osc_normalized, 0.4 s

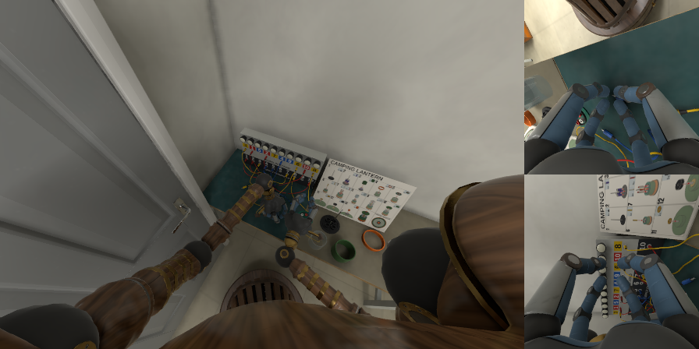R 453 -300 215, 80 -60 0, 42 57 -71, 35, tips 0 -27 179, 28 0 179, 0 27 179, -28 0 179. L 469 -171 24, -29 -23 -93, 7 96 -26, 19, tips 0 19 179, 19 0 179, 0 -19 179, -20 0 179. Base. Head -10 54. Camera 105 -15 984, 57 -11 -81, -18 -98 0

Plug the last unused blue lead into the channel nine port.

[0.000, 0.000, 0.000, 0.000, 0.000, 0.000, 0.64, 0.000, 0.000, 0.000, 0.000, 0.000, 0.000, 0.000, 0.000, 0.000, 0.000, 0.000, 0.000, 0.000, 0.000, 0.000, 0.000, 0.000, 0.000, 0.94, 0.000, -0.047, 0.001, -0.052, 0.001, -0.004, 0.001, 0.043, -0.001, -0.008, -0.001, -0.004, 0.000, 0.000, 0.000, 0.000, 0.000]
